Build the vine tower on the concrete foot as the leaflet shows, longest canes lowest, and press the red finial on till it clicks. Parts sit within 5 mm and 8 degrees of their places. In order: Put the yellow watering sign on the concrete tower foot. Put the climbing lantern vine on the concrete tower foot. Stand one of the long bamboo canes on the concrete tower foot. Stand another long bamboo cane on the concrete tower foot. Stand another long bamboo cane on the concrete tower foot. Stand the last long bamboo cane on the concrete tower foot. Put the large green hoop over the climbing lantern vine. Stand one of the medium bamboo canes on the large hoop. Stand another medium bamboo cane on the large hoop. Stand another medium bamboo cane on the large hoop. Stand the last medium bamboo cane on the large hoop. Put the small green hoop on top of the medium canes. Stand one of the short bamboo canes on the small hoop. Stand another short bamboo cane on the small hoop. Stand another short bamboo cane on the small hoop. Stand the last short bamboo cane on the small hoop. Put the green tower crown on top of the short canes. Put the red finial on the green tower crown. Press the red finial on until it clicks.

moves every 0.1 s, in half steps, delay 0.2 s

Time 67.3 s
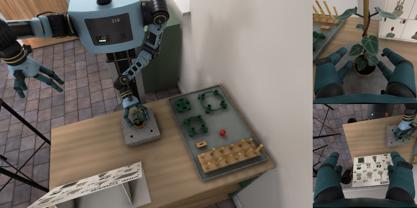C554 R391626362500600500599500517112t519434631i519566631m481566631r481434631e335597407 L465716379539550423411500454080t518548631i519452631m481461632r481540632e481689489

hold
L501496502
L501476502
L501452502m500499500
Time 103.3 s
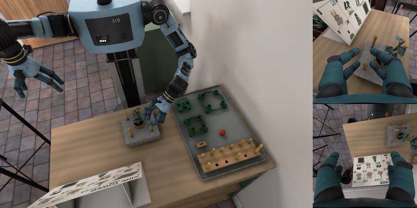C554 R391626362500600500599500517112t519434631i519566631m481566631r481434631e335597407 L481698369437562454439497579022t518519631i519481631m481481631r481519631e531681468

L621478478498454501500
L626488475498452501500
L626494475498452501500
L625496473498452499500
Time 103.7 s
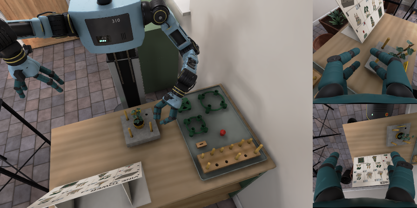C554 R391626362500600500599500517112t519434631i519566631m481566631r481434631e335597407 L497691366447562442424497566022t518519631i519481631m481481631r481519631e535678471

L626498475498450499500
L627496472498450499500
L628498474498450499500
L627496472498450499500
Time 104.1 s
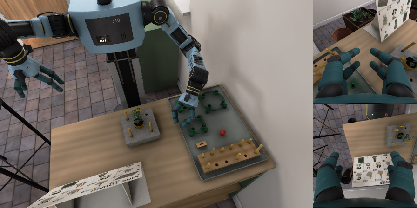C554 R391626362500600500599500517112t519434631i519566631m481566631r481434631e335597407 L519690360465561429409497542022t518519631i519481631m481481631r481519631e537677473

L625496473497450497500
L625496473497450497500
L625496473497450497500
L625496473498450499500
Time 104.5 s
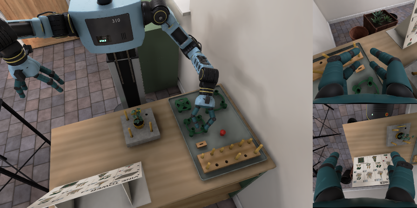C554 R391626362500600500599500517112t519434631i519566631m481566631r481434631e335597407 L542689355487560421401498514022t518519631i519481631m481481631r481520631e537677471

L625496473498450499500
L625496473499450496500
L625498473499450496500
L623500472499450496500
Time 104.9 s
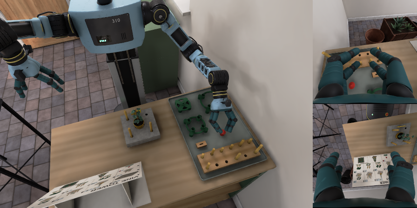C554 R391626362500600500599500517112t519434631i519566631m481566631r481434631e335597407 L564689350510559420401498485022t518519631i519481631m481481631r481520631e537676464

L623504472499450496500
L621512472499450496500
L615528474499452496500
L601544476499456496500
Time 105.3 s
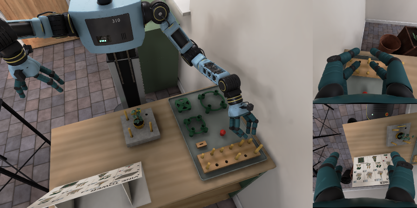C554 R391626362500600500599500517112t519434631i519566631m481566631r481434631e335597407 L587689345533559426409499458022t518519631i519481631m481481631r481520631e536673453

L568562483499468496500
L535572492499480496500
L510572499
L501562502
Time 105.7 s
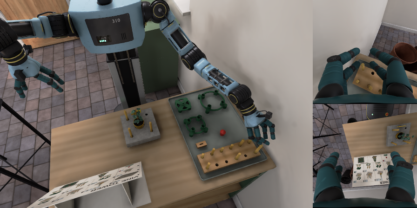C554 R391626362500600500599500517112t519434631i519566631m481566631r481434631e335597408 L606696340552558437423499436022t518519631i519481631m481481631r481520631e535666439

L497540503
hold
hold
hold
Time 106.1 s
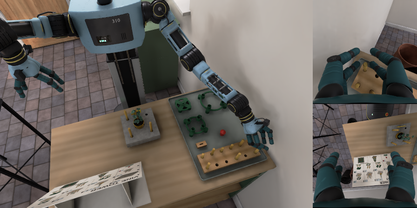C554 R391626362500600500599500517112t519434631i519566631m481566631r481434631e335597408 L608707340555557439425500433022t518519631i519481631m481481631r481520631e534665436

hold
L499498502
Lt500495500i500505500m500505500r500494500
L498500501
L498502499t500495500i500505500m500505500r500494500
Lt500495500i500505500m500505500r500494500
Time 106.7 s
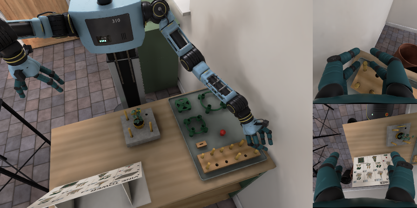C554 R391626362500600500599500517112t519434631i519566631m481566631r481434631e335597408 L608708340555557439426500433020t518518631i519482631m481481631r481519631e534665436

Lt500495500i500505500m500505500r500494500
Lt500495500i500505500m500505500r500494500
Lt500495500i500505500m500500499r500499500
Lt500495500i500505500m500500499r500500499
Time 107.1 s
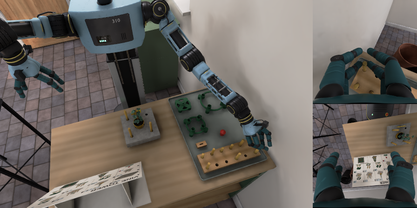C554 R391626362500600500599500517112t519434631i519566631m481566631r481434631e335597407 L608708339555557439426500433007t518511631i519488631m481487632r481512632e533664435

Lt500496500i500505500
Lt500498499i500504498m500508498r500492497
Lt500495497i500508496m500513496r500487495
Lt500498498i500503498m500508498r500491498
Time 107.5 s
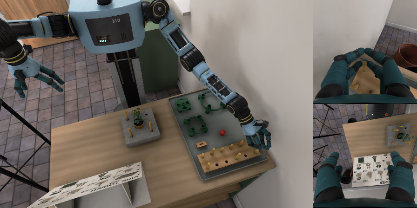C554 R391626362500600500599500517112t519434631i519566631m481566631r481434631e335597407 L608708339555557439426500433000t518506632i519492632m481486631r481512632e533664435

L499496502i500503498
L497496505
Lr500492497
hold
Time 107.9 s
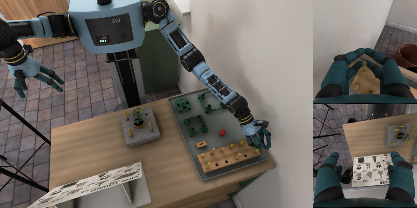C554 R391626362500600500599500517112t519434631i519566631m481566631r481434631e335597408 L608708339555557439426500433000t518506631i519493631m481487632r481511632e533664435

L499498502
hold
hold
L499478502
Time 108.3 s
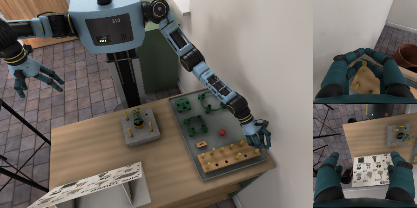C554 R391626362500600500599500517112t519434631i519566631m481566631r481434631e335597408 L608708340555557439426500433000t518506631i519493630m481487632r481511632e533664435

L497456503
L495434505500502500500
L490422507500508500500e517504522
L475410515500520500500
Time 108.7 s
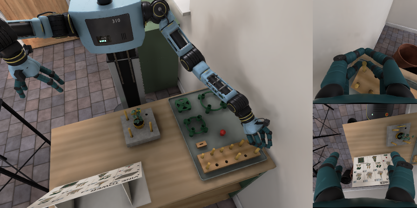C554 R391626362500600500599500517112t519434631i519566631m481566631r481434631e335597407 L607704340555557439425500433000t518506631i519493630m481487632r481511632e534665436

L455408523500532500500
L429420535500542500500
L408436541500548500500
L397456546500550500500
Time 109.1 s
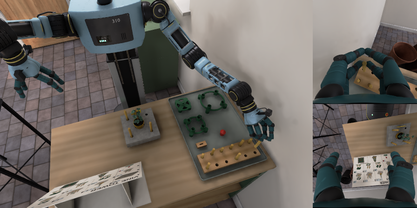C554 R391626362500600500599500517112t519434631i519566631m481566631r481434631e335597407 L602689342547557433418500443000t518506631i519493630m481487632r481511632e537667443

L393470547501550502500
L391482547501548502500
L391490547501548502500
L389498548501548502500
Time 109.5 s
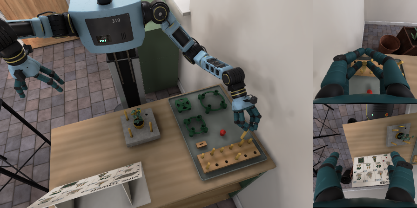C554 R391626362500600500599500517112t519434631i519566631m481566631r481434631e335597407 L585682349527557423405501468000t518506631i519493630m481487632r481511632e539673457

L389502548501550502500
L389506548501548502500e498506561
L389508548501548502500
L389512548499548502500
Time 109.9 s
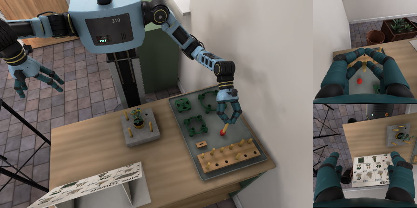C554 R391626362500600500599500517112t519434631i519566631m481566631r481434631e335597407 L565681357504558418400501495000t518506631i519493630m481487632r481511632e539676469

L389512548499550502500
L389514548501550502500
L391514547501550502500
L391514547501548502500
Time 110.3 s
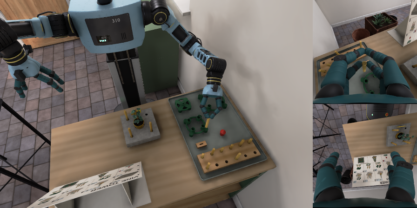C554 R391626362500600500599500517112t519434631i519566631m481566631r481434631e335597407 L546683366482557420403501523000t518506631i519493630m481487632r481511632e537677479

L391514547501548502500
L388514546501548502500
L388514546501548502500
L388514546501548502500
